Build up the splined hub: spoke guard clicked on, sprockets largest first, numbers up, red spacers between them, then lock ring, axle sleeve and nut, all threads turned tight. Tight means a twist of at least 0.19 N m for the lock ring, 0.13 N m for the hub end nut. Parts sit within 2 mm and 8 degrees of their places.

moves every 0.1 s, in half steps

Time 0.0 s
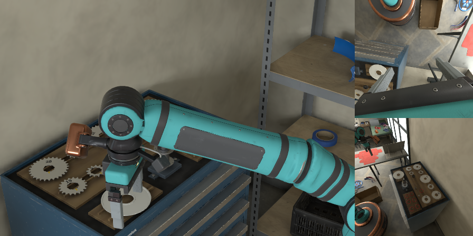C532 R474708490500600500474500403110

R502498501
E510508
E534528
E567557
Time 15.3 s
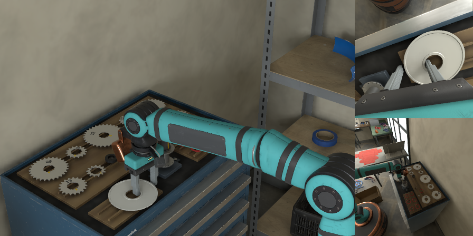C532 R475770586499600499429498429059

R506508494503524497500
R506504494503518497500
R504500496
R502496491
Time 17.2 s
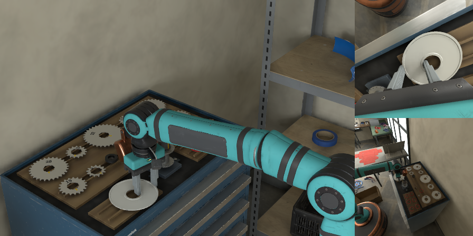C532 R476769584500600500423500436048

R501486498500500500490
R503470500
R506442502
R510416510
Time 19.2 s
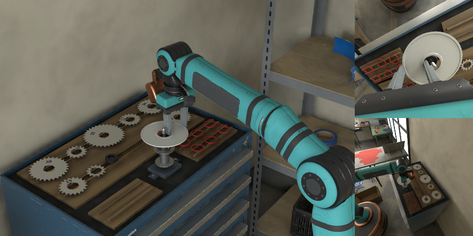C532 R498742620500600500423500436048

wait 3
R500498497
R497498497
hold
R500498497500500500510
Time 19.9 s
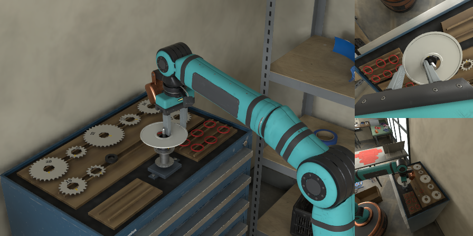C532 R497742619500600500423500436048

R501498498500500500506
hold
hold
R501496496
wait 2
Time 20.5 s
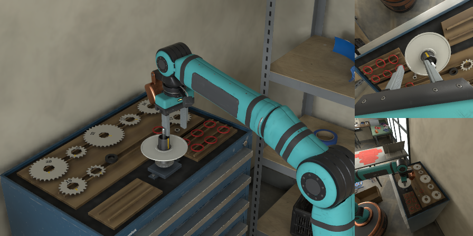C532 R497742619500600500423500436054

hold
R503490500
R504480501
R504460501500508500500
R503444497500518500500
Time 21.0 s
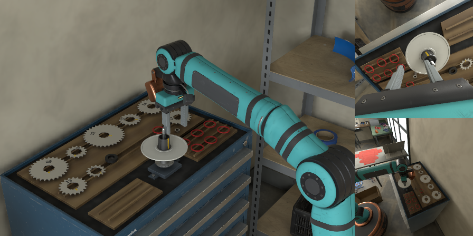C532 R497740620500600500422500437054

R498436493500530500500
R493440490500540500500
R485462483500546500500
R480490479500550500500
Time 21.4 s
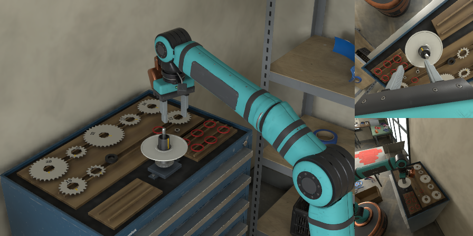C532 R496731619500600500413500451054

R475528474500550500500
R474556474500550500500
R473574474500550500500
R478580475500550500500
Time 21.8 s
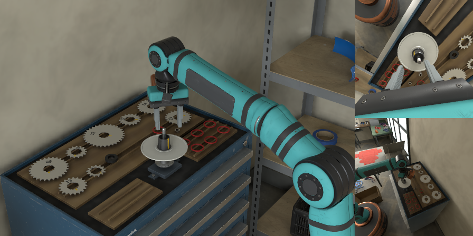C532 R492738615500600500402500481054

R483572481502550500500
R488562485502548500500
R492544490500542500500
R496530494500532500500
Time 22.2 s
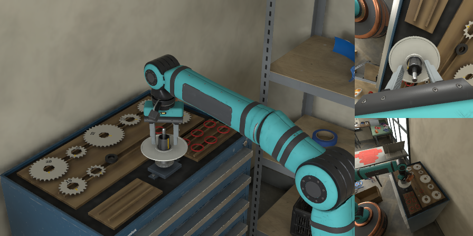C532 R489749612500600500400500509054

R500520496500520500500
R502518498
R502520498
R502528498
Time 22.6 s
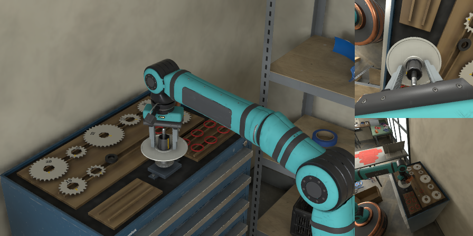C532 R489752612500600500402500518054

R502530498
hold
R502518498
R502508498
R502500498
R502494498
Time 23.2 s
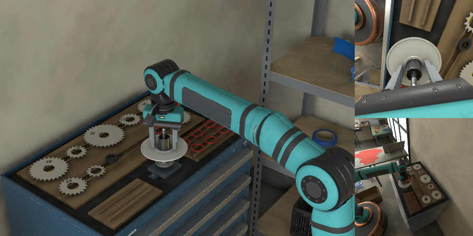C532 R489752612500600500402500518054

hold
hold
hold
R504494497
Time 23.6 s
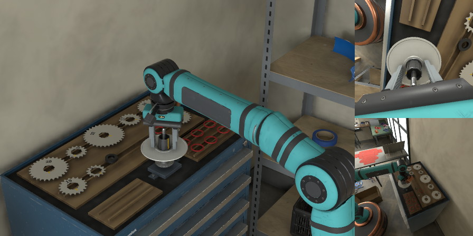C532 R489752612500600500402500518054

hold
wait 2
R501486496
R501470496
R502444498502502502500
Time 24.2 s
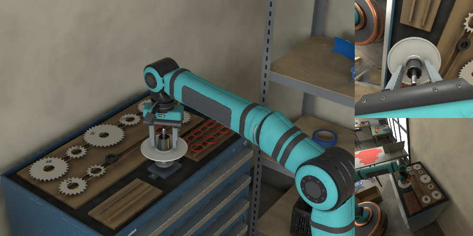C532 R489750612500600500402500518054

R498422500504502501500
R490412510506502499500
R477414521510502498500
R457436543510502498500
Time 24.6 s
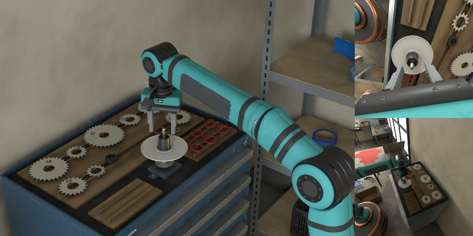C532 R487737614500600503402500519054

R440462560512502498504
R421496577512502498500
R411522587512502498500
R410544588512502498500
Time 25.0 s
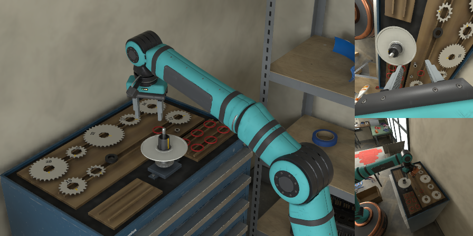C532 R476734626502600509402500520058

R410558588512502498500
R414568586512502498500
R417574581512502498500
R422578576512502497500
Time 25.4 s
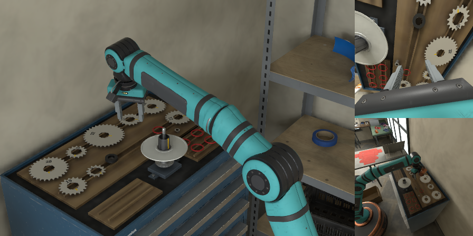C532 R461745640504599515402500521058

R431578568512502499500
R443572556512502499500
R458564542512502499500
R475548524510502498500
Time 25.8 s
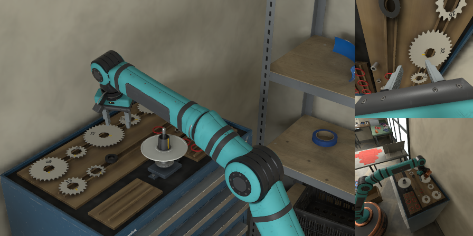C532 R451756650505598521403500523058

R486534511508502498500
hold
R500506498
R501500498502500501500
